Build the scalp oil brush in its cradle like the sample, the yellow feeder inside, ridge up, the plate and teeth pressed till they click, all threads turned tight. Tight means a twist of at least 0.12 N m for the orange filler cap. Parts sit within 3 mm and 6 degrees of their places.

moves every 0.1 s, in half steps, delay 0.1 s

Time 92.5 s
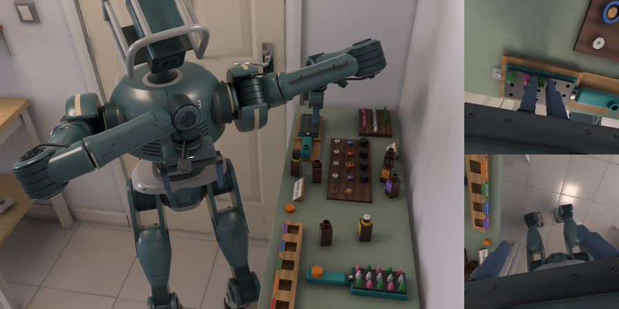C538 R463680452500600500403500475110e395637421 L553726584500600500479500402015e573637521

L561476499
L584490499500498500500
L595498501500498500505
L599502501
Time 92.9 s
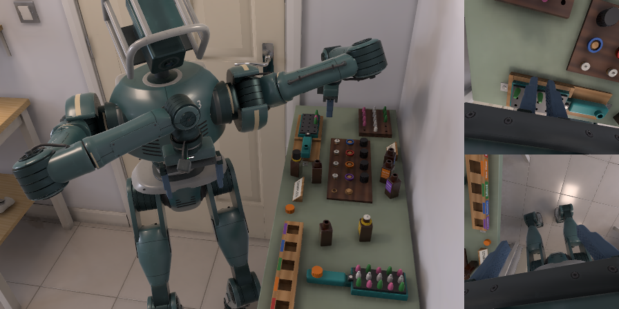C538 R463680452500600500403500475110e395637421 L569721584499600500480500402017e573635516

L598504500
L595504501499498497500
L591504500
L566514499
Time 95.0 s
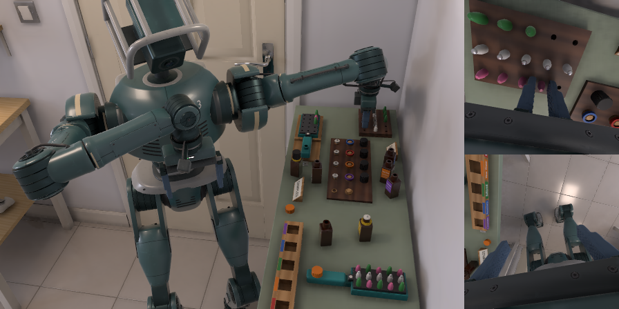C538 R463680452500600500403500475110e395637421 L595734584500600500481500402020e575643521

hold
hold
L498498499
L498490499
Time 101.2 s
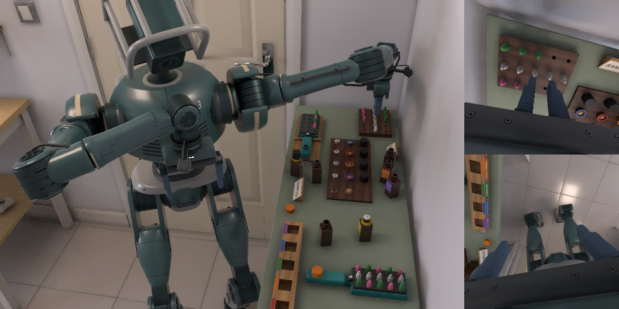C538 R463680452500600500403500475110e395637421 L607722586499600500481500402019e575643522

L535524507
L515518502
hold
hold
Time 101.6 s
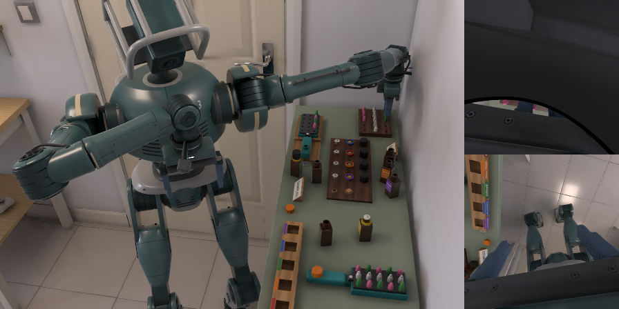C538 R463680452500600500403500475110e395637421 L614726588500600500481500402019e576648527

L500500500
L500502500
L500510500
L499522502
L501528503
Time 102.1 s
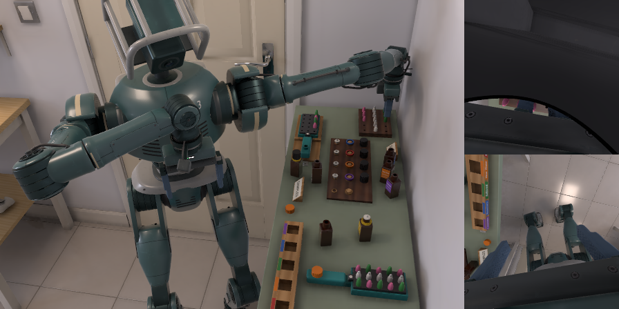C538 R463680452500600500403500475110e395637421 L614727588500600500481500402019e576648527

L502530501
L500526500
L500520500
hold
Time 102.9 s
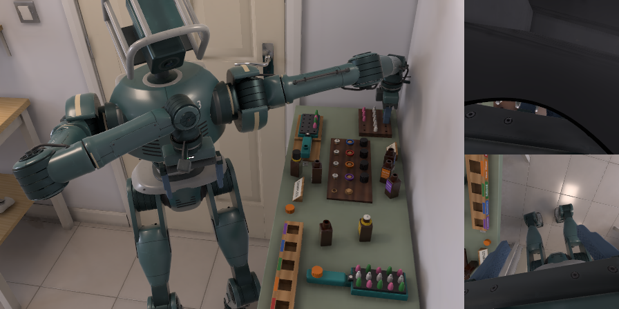C538 R463680452500600500403500475110e395637421 L614734588500600500481500402011e576650530

hold
hold
L500492500
L500480500
L500470500
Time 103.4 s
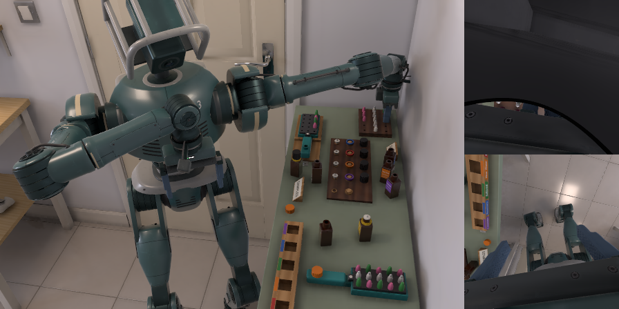C538 R463680452500600500403500475110e395637421 L614733588500600500481500402010e576650530

L496462500
L480450495
L459442490
L433460483
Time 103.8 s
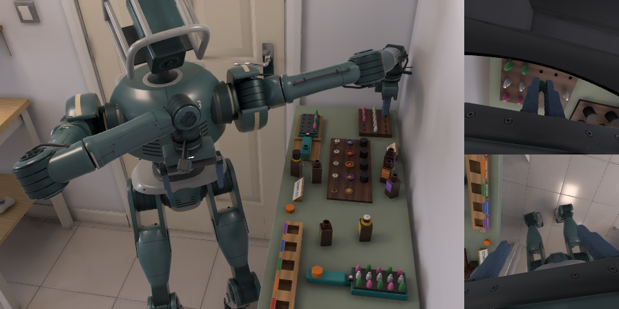C538 R463680452500600500403500475110e395637421 L611723587500600500481500402010e576647526

L413484478
L401498474e487456460
L399502475499502502500
L399502475
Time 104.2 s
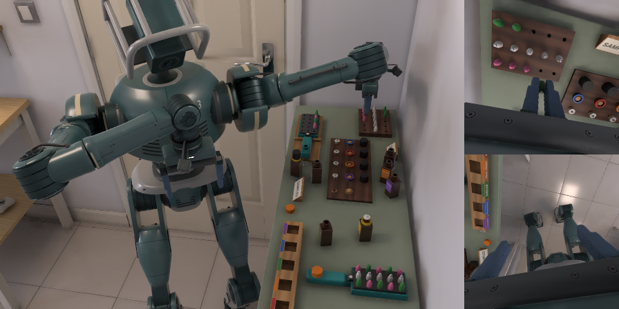C538 R463680452500600500403500475110e395637421 L592719582501600500481500402010e573637516

L400502476
L400500476
L402500477
L402500477
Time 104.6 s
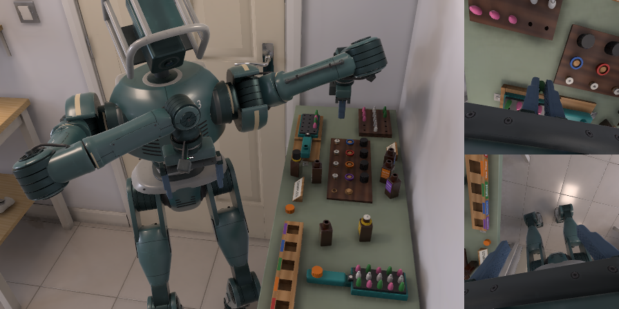C538 R463680452500600500403500475110e395637421 L570719577501600500480500402010e571631511

L407502477502502501500
L427504482
L449506488
L474504494499500502500
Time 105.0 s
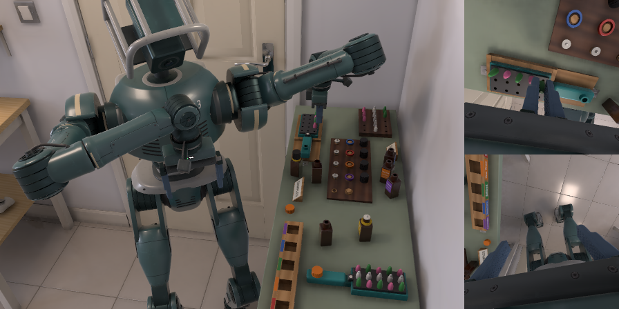C538 R463680452500600500403500475110e395637421 L551720572501600500479501402010e569628509

hold
L500500500
hold
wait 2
L500514500
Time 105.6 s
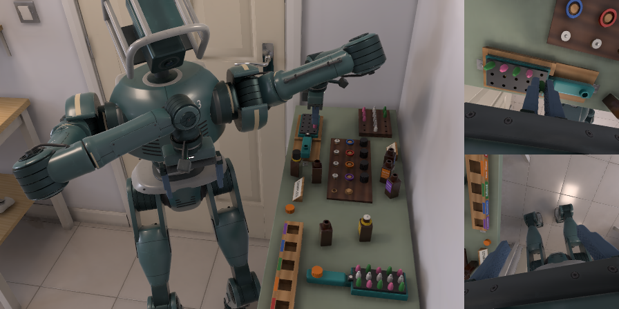C538 R463680452500600500403500475110e395637421 L550720572500600500479500402010e569628510

L500528500
L499528502
L500522500
L500518500
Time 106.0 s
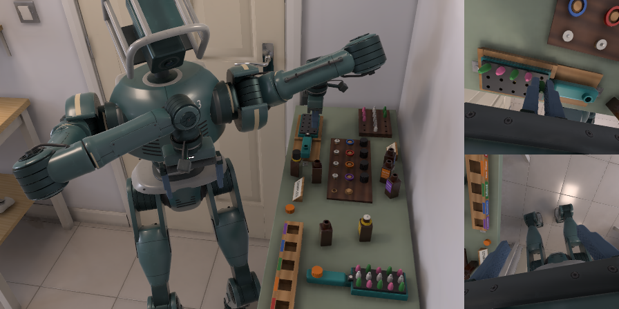C538 R463680452500600500403500475110e395637421 L550725572500600500479500402010e570630512

L500514500
L500512500
L500510500
hold
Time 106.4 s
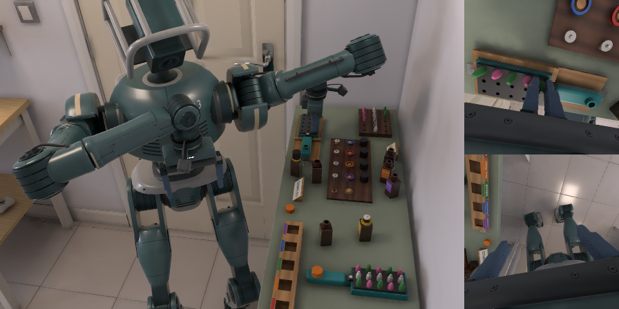C538 R463680452500600500403500475110e395637421 L550728572500600500479500402010e571631514

hold
hold
L500508500
L500516500
L500522500
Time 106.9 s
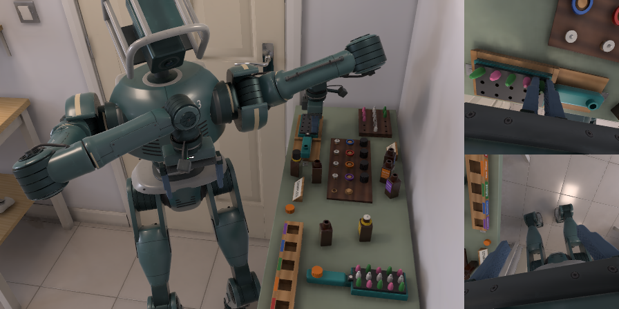C538 R463680452500600500403500475110e395637421 L550729572500600500479500402010e571631514

L500528500
L500528500
L500528500
hold
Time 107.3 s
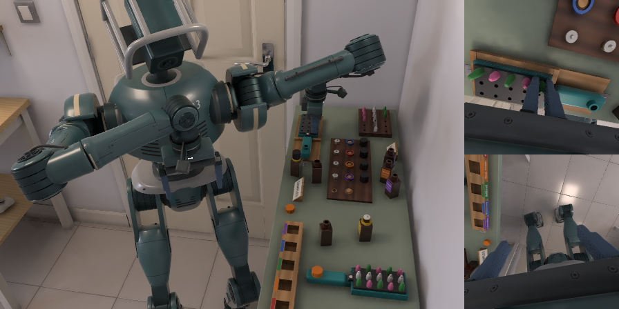C538 R463681452500600500403500475110e395637421 L550730572501600501479501402010e571631515

hold
L500512500
L500502500499500502510
L500500500499500502504
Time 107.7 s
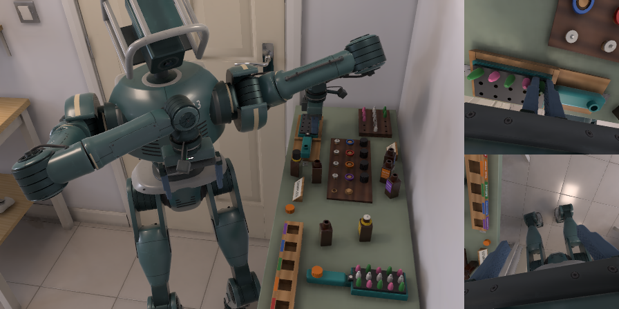C538 R463681452500600500403500475110e395637421 L550730572500600500479500402011e571631515

hold
hold
L500498500
L500496500
L500490500
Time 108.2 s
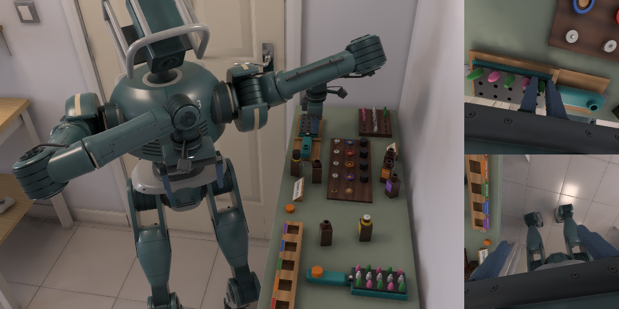C538 R463680452500600500403500475110e395637421 L550730572500600500479500402014e571631514

L498474499
L505462499
L532466501
L561476504
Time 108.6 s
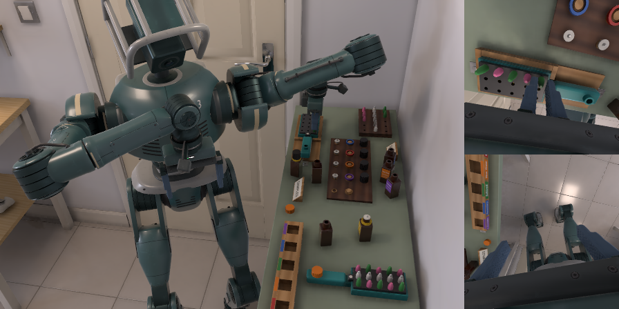C538 R463680452500600500403500475110e395637421 L551724572500600500479500402014e570630511

L581488504
L592498506500498500505
L596502506
L599502505
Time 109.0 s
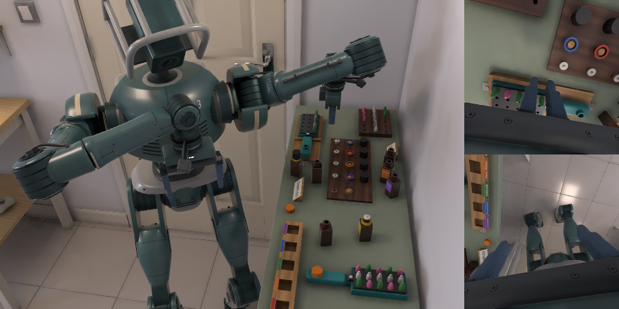C538 R463680452500600500403500475110e395637421 L567721573499600500480500402016e569629508

L596502503499498497500
L595502505
L595502505
L587504506
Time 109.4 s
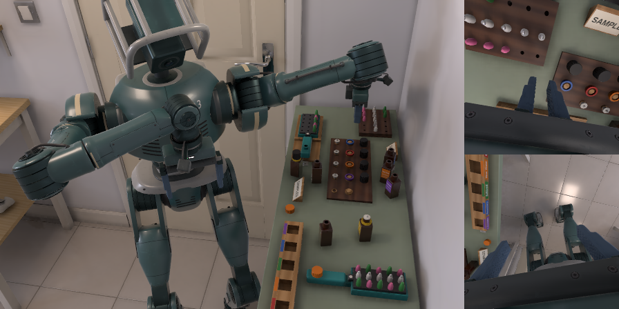C538 R463680452500600500403500475110e395637421 L590722574500600500481500402019e572635510

L565514504
L536524503
L515518502
hold
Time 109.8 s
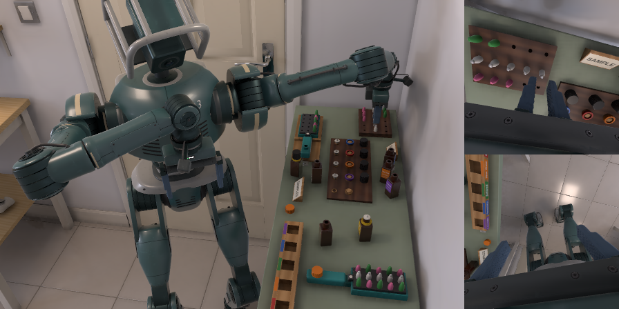C538 R463680452500600500403500475110e395637421 L602725575500600500481500402019e573638513

hold
hold
L498510499
L498522496
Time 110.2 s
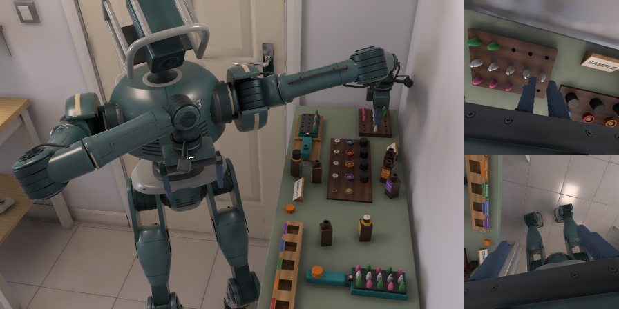C538 R463680452500600500403500475110e395637421 L603726575500600500481500402019e574639514

L498530499
L500532500
L500526500
L500520500
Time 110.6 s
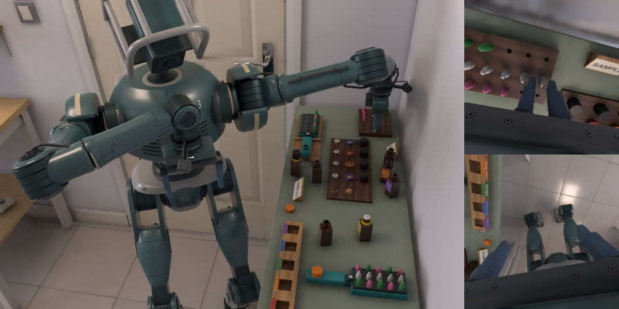C538 R463680452500600500403500475110e395637421 L602731575500600500481500402019e574640515

L500510500
L500504500
hold
L500500500500500500487
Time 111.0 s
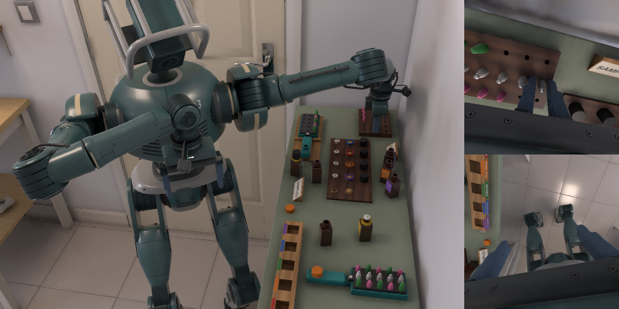C538 R463680452500600500403500475110e395637421 L602734575500600500481500402019e575641516

hold
hold
hold
L500494500
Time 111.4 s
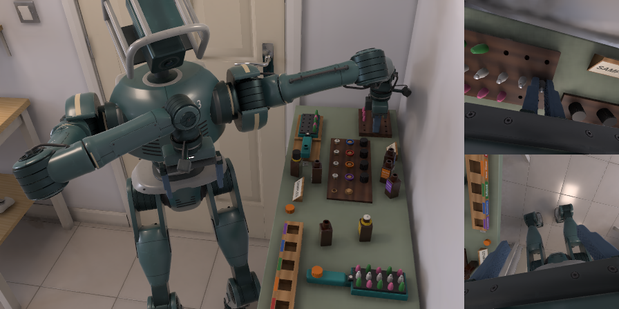C538 R463680452500600500403500475110e395637421 L602734575500600500481500402010e575641516

L500486500
L500476500
L500468500
L489456503e492478490
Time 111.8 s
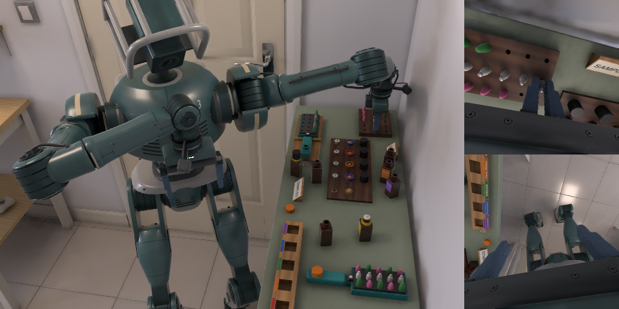C538 R463680452500600500403500475110e395637421 L602731575500600500481500402010e574640515

L470442512
L443448522
L421474532
L406494540
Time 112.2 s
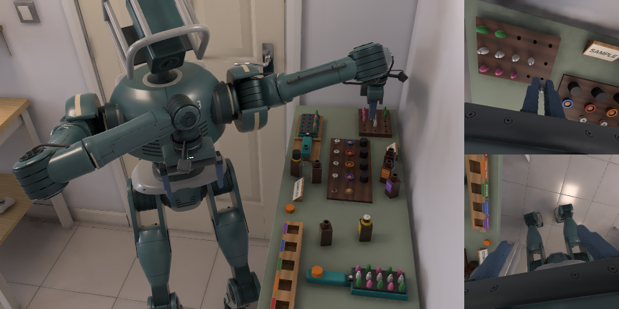C538 R463680452500600500403500475110e395637421 L596720577501600500481500402010e572635512

L400502543501502503500
L398502542
L399500540
L401500541
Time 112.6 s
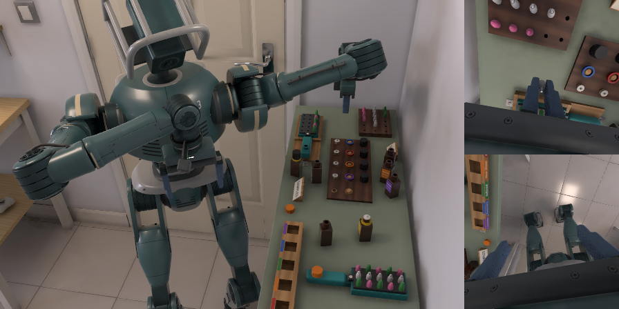C538 R463680452500600500403500475110e395637421 L575719586500600500480500402010e573635517

L404500540500502500500
L417504534
L438508526
L463508515
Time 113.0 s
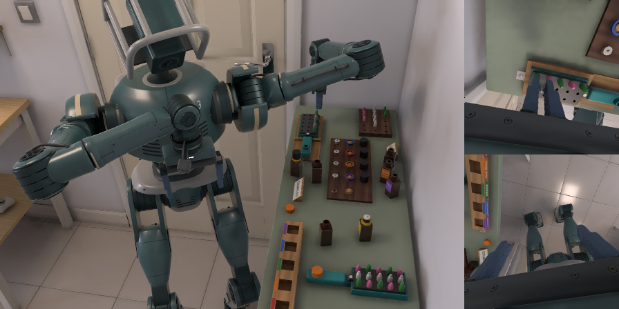C538 R463680452500600500403500475110e395637421 L555720595501600500480500402010e574641526

L485504505501500503500
hold
hold
L500500500
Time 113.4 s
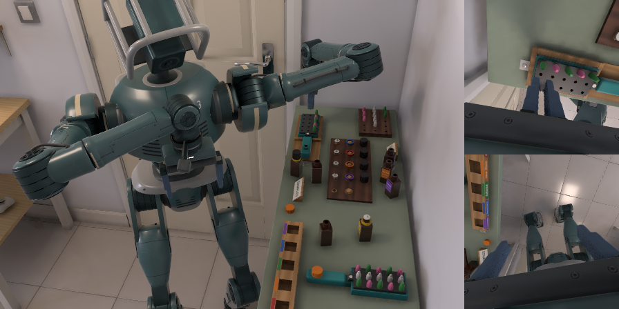C538 R463680452500600500403500475110e395637421 L550721596500600500480500402010e575644529

L499508502
L501520503499500497500
L501526503
L501524503
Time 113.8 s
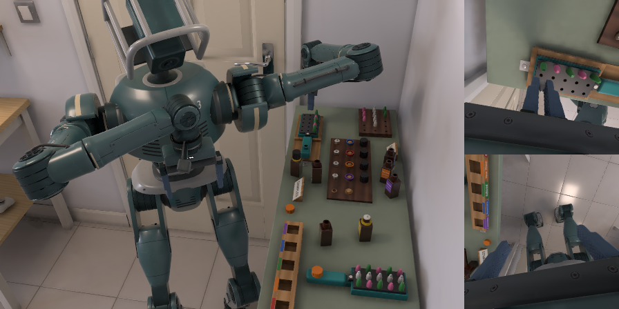C538 R463680452500600500403500475110e395637421 L550723597500600500479500402010e575644530

L500520500
L501516498
L500512500
L500512500
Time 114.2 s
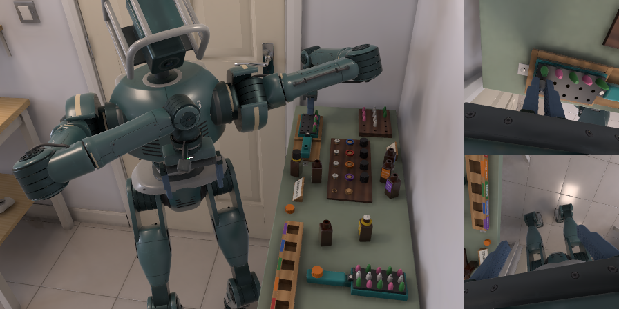C538 R463680452500600500403500475110e395637421 L550727597501600500480500402010e575646531

L500508500
hold
hold
L500508500
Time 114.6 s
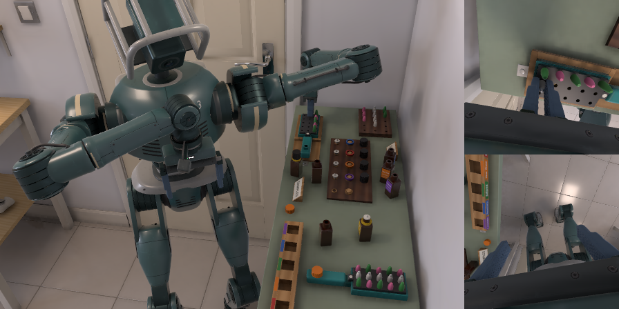C538 R463680452500600500403500475110e395637421 L550729597501600500479500402010e575646532

L500516500
L500522500
L500530500
hold
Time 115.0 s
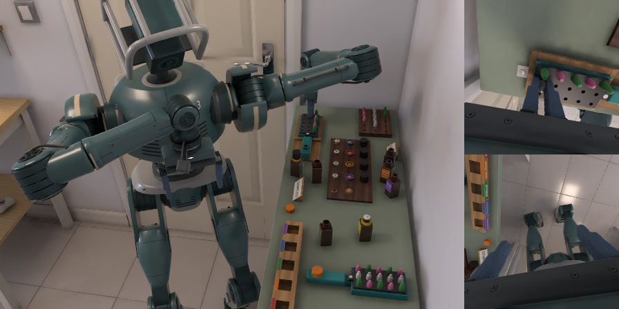C538 R463681452500600500403500475110e395637421 L550729597501600500479501402010e575647532

L501530498
hold
hold
L500514500
L500502500499500502510
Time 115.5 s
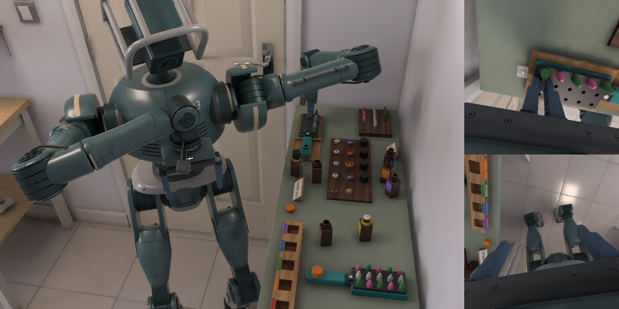C538 R463681452500600500403500475110e395637421 L550730597501600500479501402010e575647532

L500500500499500502504
L500496500
L498492499
L500488500
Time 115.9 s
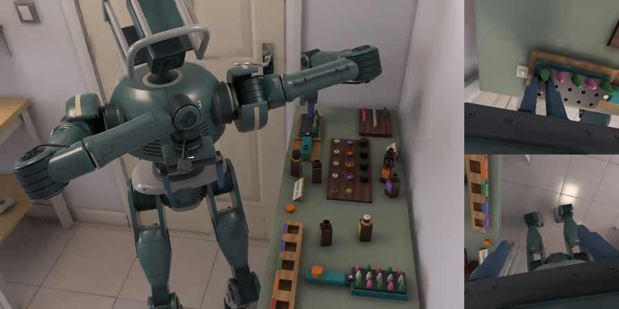C538 R463680452500600500403500475110e395637421 L550730597500600500479500402014e575647532

L500476500
L505464499
L533464492
L561476483500498500500
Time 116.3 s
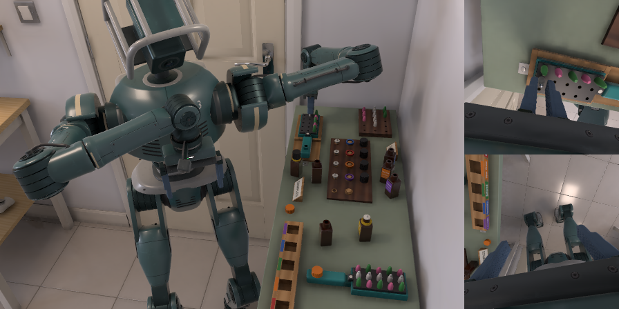C538 R463680452500600500403500475110e395637421 L550724597500600500479500402014e575645530

L585488478
L596498476500498500505
L600502473
L601502472
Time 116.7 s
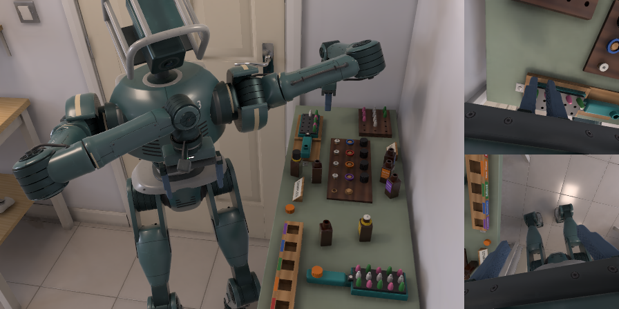C538 R463680452500600500403500475110e395637421 L570721592500600500481500402019e574638521

L601502472
L597502474
L599502475
L594506475
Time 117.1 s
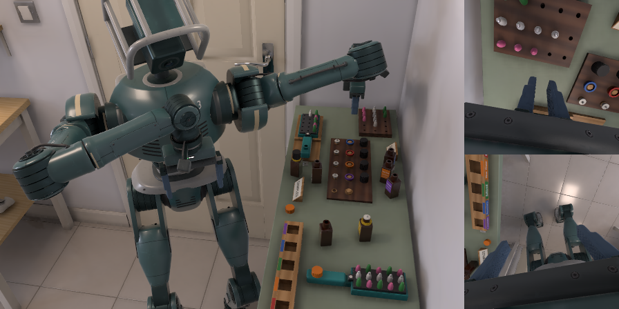C538 R463680452500600500403500475110e395637421 L588722586499600500481500402019e574638519

L567516482
L537524489
L514518497499498497500
hold
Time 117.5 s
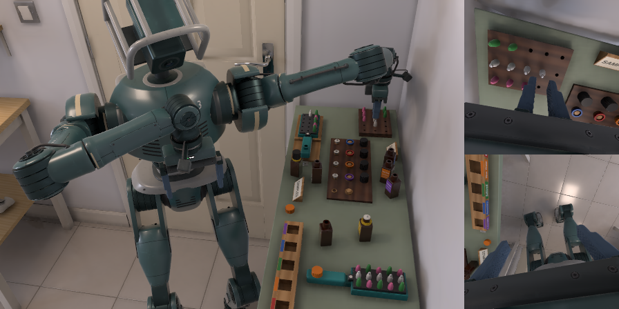C538 R463680452500600500403500475110e395637421 L603725582499600500481500402019e574640519

hold
L500500500
L500502500
L500512500
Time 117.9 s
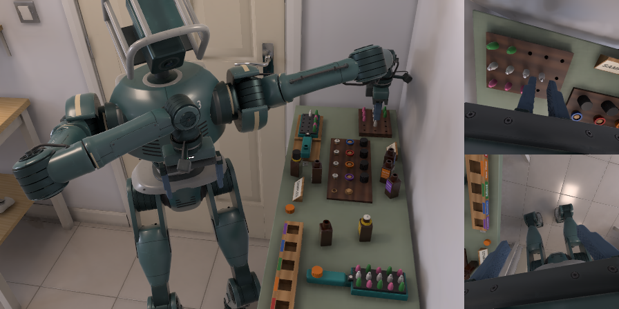C538 R463680452500600500403500475110e395637421 L604726582500600500481500402019e575641520

L500522500
L500528500
L500530500
L500526500
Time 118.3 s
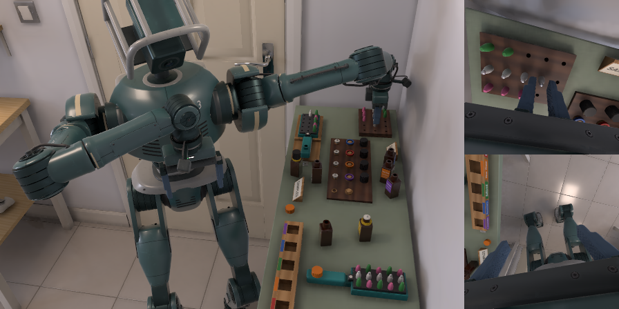C538 R463680452500600500403500475110e395637421 L604730582500600500481500402019e575642521

L500520500
L500512500
hold
hold
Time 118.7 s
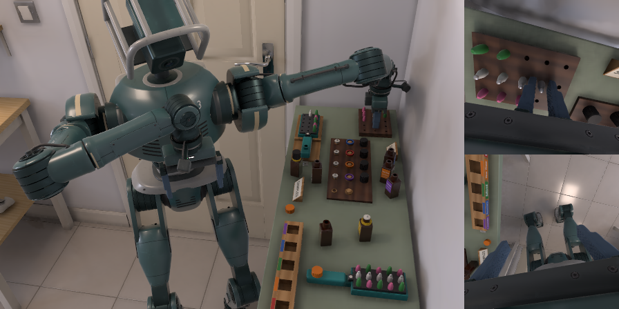C538 R463680452500600500403500475110e395637421 L604734582500600500481500402019e575644522

L500500500500500500487
hold
hold
hold
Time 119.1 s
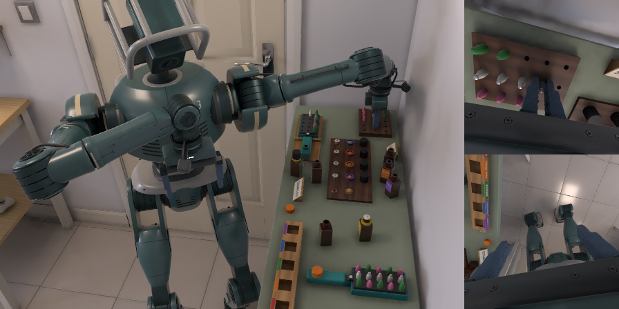C538 R463680452500600500403500475110e395637421 L604734582500600500481500402010e575644522

L500498500
L500490500
L500480500
L500472500
L496464500
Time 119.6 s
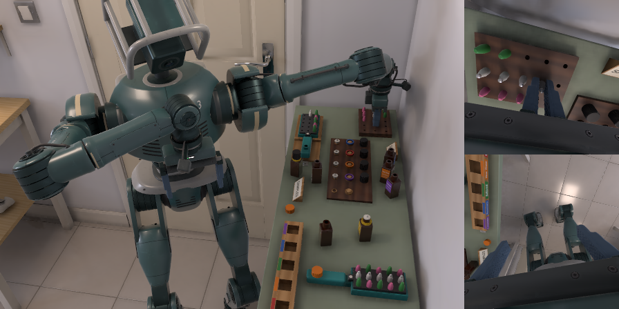C538 R463680452500600500403500475110e395637421 L604731582500600500481500402010e575642521

L479448504
L456440507
L428460511499500502500
L407484515e493478496
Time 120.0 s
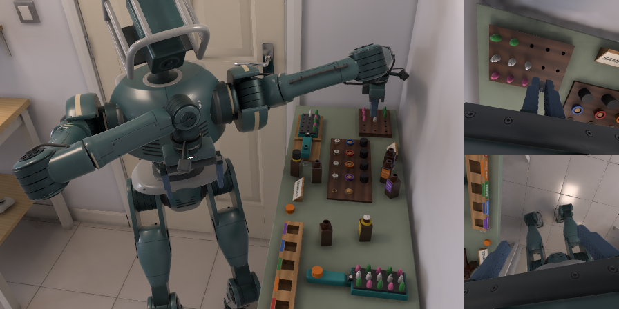C538 R463680452500600500403500475110e395637421 L599722583501600500481500402010e574639518

L399498517499502502500e493480503
L396500518502502501500
L397502516
L397502516
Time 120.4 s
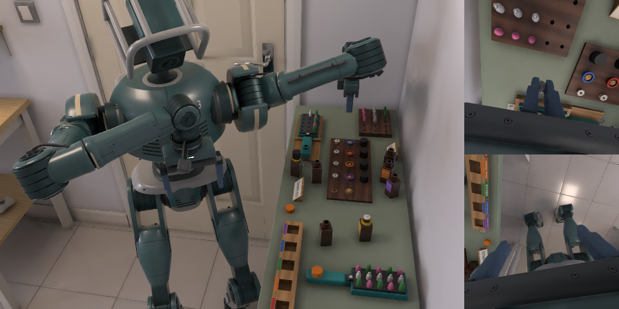C538 R463680452500600500403500475110e395637421 L578719586500600500480500402010e572634518

L395502516
L402500516499502502500
L420504513
L447506508
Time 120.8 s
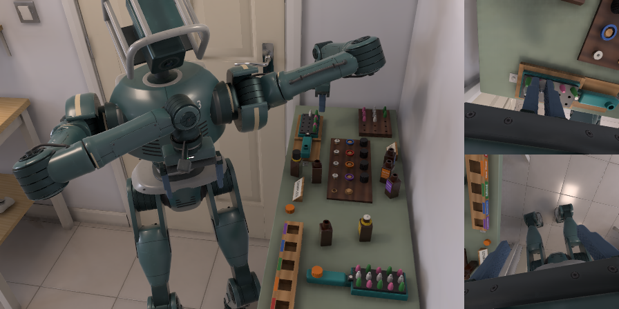C538 R463680452500600500403500475110e395637421 L556720590500600500480500402010e573636522

L475506504
L493502500
L500500500
hold
